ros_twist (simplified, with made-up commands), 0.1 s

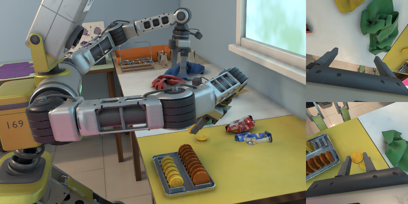R 459 -25 69, -49 36 -79, 31 92 23, 36. L 490 309 181, -14 0 -99, 4 -100 0, 110. Base. Camera 194 -941 514, 13 93 -35, 98 -17 -7

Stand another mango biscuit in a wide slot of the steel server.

right_twist: {linear: {x: -0.071, y: -0.049, z: 0.051}, angular: {x: -0.79, y: -0.45, z: -0.82}}
right_gripper: {position: 0.033}
left_twist: {linear: {x: 0.000, y: 0.000, z: 0.000}, angular: {x: 0.00, y: 0.00, z: 0.00}}
left_gripper: {position: 0.110}
cmd_vel: {linear: {x: 0.000, y: 0.000}, angular: {z: 0.00}}
